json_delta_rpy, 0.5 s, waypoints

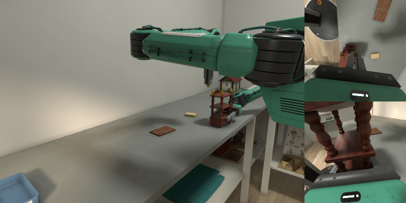R 467 -73 42, -17 95 -27, 98 17 0, 72. L 479 19 236, -1 0 -100, 99 17 -1, 10. Base. Camera -189 743 371, 83 -50 -23, -52 -85 -3

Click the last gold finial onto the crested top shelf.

{"right": {"position": {"x": -0.5, "y": 0.3, "z": -3.8}, "rotation": {"roll": 0.6, "pitch": -0.4, "yaw": 0.0}, "grip": 0.56}, "left": {"position": {"x": 18.4, "y": -114.8, "z": 6.5}, "rotation": {"roll": 0.1, "pitch": -0.2, "yaw": 0.0}, "grip": 0.00}}
